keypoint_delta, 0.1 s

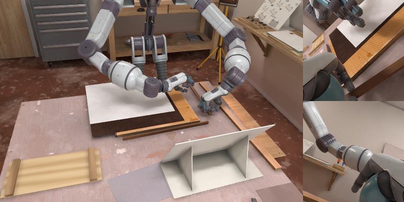R 226 782 1258, 63 68 36, 69 -71 13, 15, tips 21 33 153, 23 83 155, 9 54 93. L 336 883 1150, 1 99 -13, 99 1 16, 4, tips 24 -40 133, 27 -72 136, 9 -55 79. Base. Camera 1678, 1 57 82, 100 -2 0

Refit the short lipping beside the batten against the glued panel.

R504504502496503499502497501t500499500i500500500m499500500 L500490504497499493506500494t501491496i502509496m500500500 B500500500
